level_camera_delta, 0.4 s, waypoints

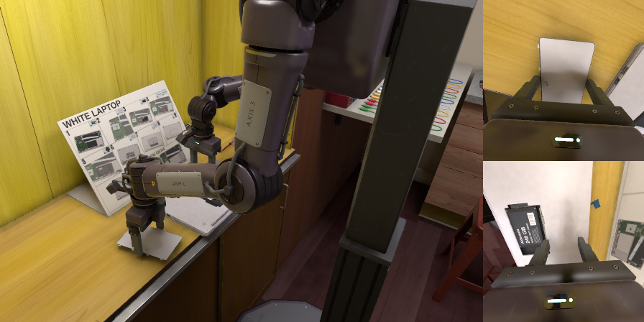R -91 670 999, 0 100 0, -84 0 54, 56. L -209 714 727, 0 100 0, 35 0 94, 94. Base. Camera 1501, 3 54 84, 100 -5 0

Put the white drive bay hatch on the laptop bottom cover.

R500500500500500501500 L500503500500499500511 B500500500
